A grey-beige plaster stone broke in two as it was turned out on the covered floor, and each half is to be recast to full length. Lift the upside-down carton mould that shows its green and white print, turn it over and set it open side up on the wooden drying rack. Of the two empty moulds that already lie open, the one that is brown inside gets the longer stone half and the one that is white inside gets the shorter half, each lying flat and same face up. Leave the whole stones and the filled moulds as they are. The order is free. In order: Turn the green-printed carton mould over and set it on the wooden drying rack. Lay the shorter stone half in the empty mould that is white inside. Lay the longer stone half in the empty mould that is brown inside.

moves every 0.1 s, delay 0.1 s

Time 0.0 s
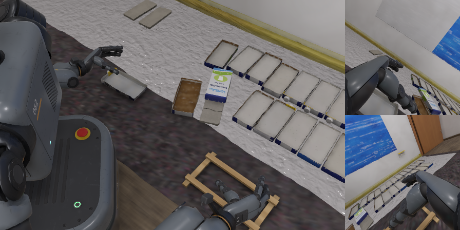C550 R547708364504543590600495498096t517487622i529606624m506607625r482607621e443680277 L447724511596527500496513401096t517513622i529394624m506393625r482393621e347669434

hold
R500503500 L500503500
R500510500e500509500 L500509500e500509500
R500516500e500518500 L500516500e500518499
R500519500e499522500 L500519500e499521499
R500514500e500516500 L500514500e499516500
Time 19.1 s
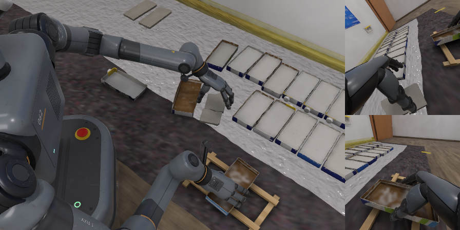C550 R549757389536584540574501432089t517499625i529603625m506605627r482609620e469692313 L542746472503599490404505526096t517513622i529394623m506393624r482393621e429682486

L502531503507501500500
L501528501503500500500
L500522500
L500515500
L500507500500500500500
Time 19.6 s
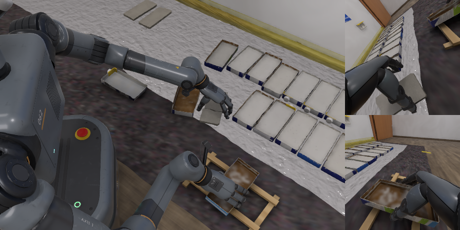C550 R549757389536584540574501432089t517499625i529603625m506605627r482609620e468692314 L542761474502600499404502528096t517513622i529394623m506393624r482393621e434686481

hold
hold
hold
hold
hold
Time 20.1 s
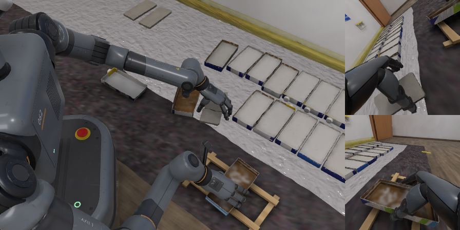C550 R549757389536584540574501432089t517499625i529603625m506605627r482609620e468692314 L543762474502600499404502528096t517513622i529394623m506393624r482393621e434686480

hold
hold
hold
hold
hold
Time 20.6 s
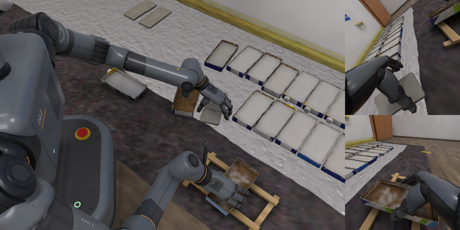C550 R549757389536584540574501432089t517499625i529603625m506605627r482609620e468692314 L543762474502600499404502528096t517513622i529394623m506393624r482393621e434686480

hold
hold
hold
hold
hold
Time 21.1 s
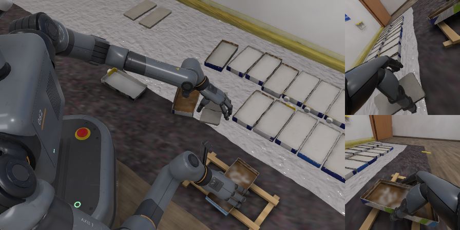C550 R549757389536584540574501432089t517499625i529603625m506605627r482609620e468692314 L543762474502600499404502528096t517513622i529394623m506393624r482393621e434686480

hold
hold
hold
hold
hold
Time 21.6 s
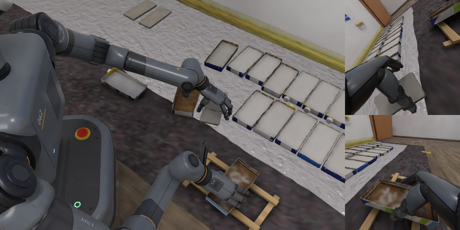C550 R549757389536584540574501432089t517499625i529603625m506605627r482609620e468692314 L543762474502600499404502528096t517513622i529394623m506393624r482393621e434686480

hold
hold
hold
hold
hold
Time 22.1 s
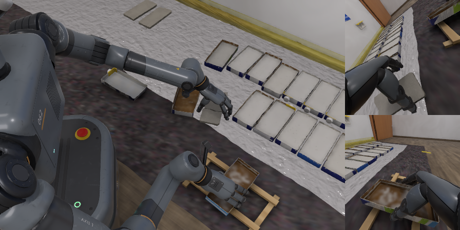C550 R549757389536584540574501432089t517499625i529603625m506605627r482609620e468692314 L543762474502600499404502528096t517513622i529394623m506393624r482393621e434686480

hold
hold
hold
R500502500500500498500
R499504500499500495500
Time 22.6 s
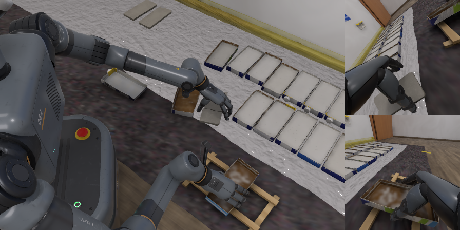C550 R549757389536584540574500432089t517499625i529603625m506605627r482609620e468692314 L543762474502600499404502528096t517513622i529394623m506393624r482393621e434686480

R498506500498500494500
R498506501499500494500
R499506500499500495500
R499505500499500496500
R499506500500500497500
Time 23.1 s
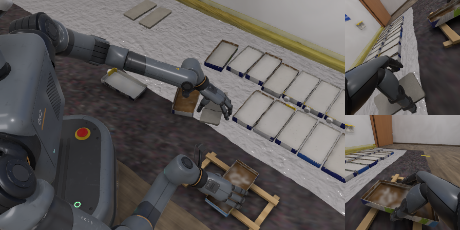C550 R549760389545581538573491433089t517498625i529603625m506605627r482609620e467693315 L543762474502600499404502528096t517513622i529394623m506393624r482393621e434686480

R500499500501500500500
hold
hold
hold
hold
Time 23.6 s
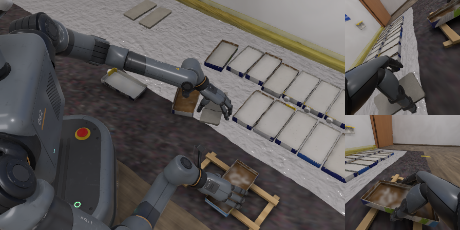C550 R549760389545580539573491433089t517498625i529603625m506605627r482609620e467693316 L543762474502600499404502528096t517513622i529394623m506393624r482393621e434686480

hold
Rt498506501i500501500m500499501r500501500
R500500500500500499500t496488497i500504499m500507499r499507497
Rt496484495i500503499m500507498
Rt497483494i500503499m500507498r499507497
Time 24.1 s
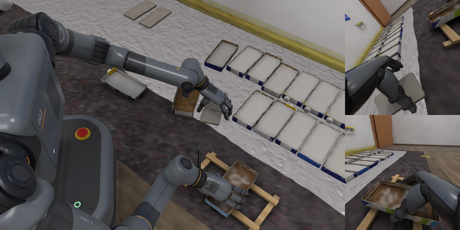C550 R549760389546580539573491433096t515494624i529604624m506608626r481613618e467693316 L543762474502600499404502528096t517513622i529394623m506393624r482393621e434686480

Rt499493497i501505498m500507498r500501500
Rt500501500r500498501
Rt500504502m500502499
Rt500502501i500503498r500498501
Ri500503498
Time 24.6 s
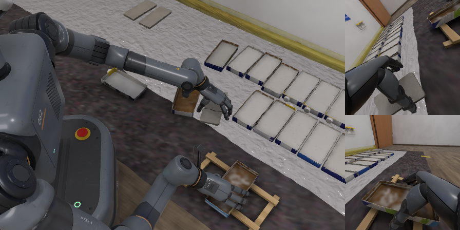C550 R549760389546580539573491433096t514486621i529609622m506616624r481614618e467694316 L543762474502600499404502528096t517513622i529394623m506393624r482393621e434686480

Rt500501500
Rt500501500
Ri500503498
Rt500501501
Rt500502501
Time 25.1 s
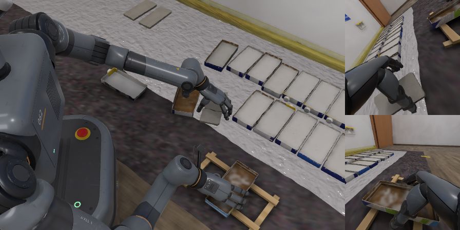C550 R549760389546580539573491433096t514487621i529608623m506615624r481614618e467694316 L543762474502600499404502528096t517513622i529394623m506393624r482393621e434686480

R500499500t503502501i500497501m500490501r501491503
R500493499t503500501i500499501m500492501r501493503
R500485499
R500473499
R498463497e504494485
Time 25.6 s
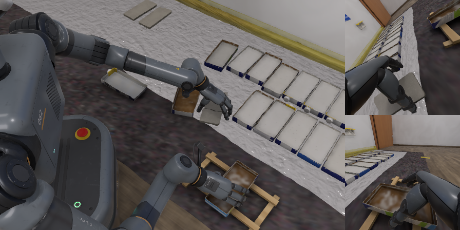C550 R549755389546580539573491433096t516487622i529605624m506607625r482607621e467693314 L543762474502600499404502528096t517513622i529394623m506393624r482393621e434686480

R490457494e502493478
R481455490e498495474
R472454486e493497471
R467454484e490496471
R468458485e491496476
